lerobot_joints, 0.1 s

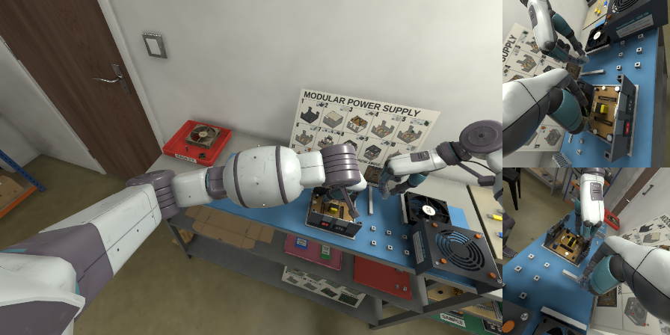R joints 56 55 -45 93 98 -76 -62, 644 -305 953, 0 1 -100, 8 100 1, 0, tips 22 45 153, 24 75 155, 9 56 79. L joints 62 18 -69 110 27 -82 21, 588 -138 936, 16 22 -96, -63 77 7, 17, tips 21 -32 153, 23 -84 155, 9 -54 86. Torso joints 541. Base. Head 14 48. Camera 141 19 1517, 64 16 -75, 25 -97 0
{"right_j1.pos": 56.3, "right_j2.pos": 55.2, "right_j3.pos": -45.2, "right_j4.pos": 92.7, "right_j5.pos": 98.1, "right_j6.pos": -75.6, "right_j7.pos": -61.9, "right_grip.pos": 0, "right_thumb_x.pos": 22.0, "right_thumb_y.pos": 44.8, "right_thumb_z.pos": 153.3, "right_index_x.pos": 23.8, "right_index_y.pos": 74.6, "right_index_z.pos": 154.9, "right_middle_x.pos": 9.0, "right_middle_y.pos": 55.8, "right_middle_z.pos": 78.9, "left_j1.pos": 62.2, "left_j2.pos": 18.4, "left_j3.pos": -69.4, "left_j4.pos": 110.3, "left_j5.pos": 27.4, "left_j6.pos": -82.4, "left_j7.pos": 20.9, "left_grip.pos": 14, "left_thumb_x.pos": 21.1, "left_thumb_y.pos": -31.7, "left_thumb_z.pos": 153.2, "left_index_x.pos": 22.6, "left_index_y.pos": -84.2, "left_index_z.pos": 154.7, "left_middle_x.pos": 8.7, "left_middle_y.pos": -54.1, "left_middle_z.pos": 85.9, "t1.pos": 540.6, "forward.pos": 0.0, "left.pos": 0.0, "turn_left.pos": 0.0, "pan.pos": 14.3, "tilt.pos": 48.3}

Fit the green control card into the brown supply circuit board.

{"right_j1.pos": 56.3, "right_j2.pos": 55.2, "right_j3.pos": -45.2, "right_j4.pos": 92.7, "right_j5.pos": 98.1, "right_j6.pos": -75.6, "right_j7.pos": -62.0, "right_grip.pos": 0, "right_thumb_x.pos": 23.0, "right_thumb_y.pos": 52.6, "right_thumb_z.pos": 151.2, "right_index_x.pos": 24.8, "right_index_y.pos": 67.6, "right_index_z.pos": 152.9, "right_middle_x.pos": 9.0, "right_middle_y.pos": 55.8, "right_middle_z.pos": 79.1, "left_j1.pos": 61.8, "left_j2.pos": 16.6, "left_j3.pos": -69.8, "left_j4.pos": 110.2, "left_j5.pos": 23.2, "left_j6.pos": -87.2, "left_j7.pos": 25.8, "left_grip.pos": 2, "left_thumb_x.pos": 21.3, "left_thumb_y.pos": -34.2, "left_thumb_z.pos": 152.8, "left_index_x.pos": 23.3, "left_index_y.pos": -80.6, "left_index_z.pos": 154.9, "left_middle_x.pos": 8.6, "left_middle_y.pos": -54.1, "left_middle_z.pos": 85.8, "t1.pos": 540.7, "forward.pos": 0.0, "left.pos": -0.1, "turn_left.pos": 0.0, "pan.pos": 14.3, "tilt.pos": 48.3}
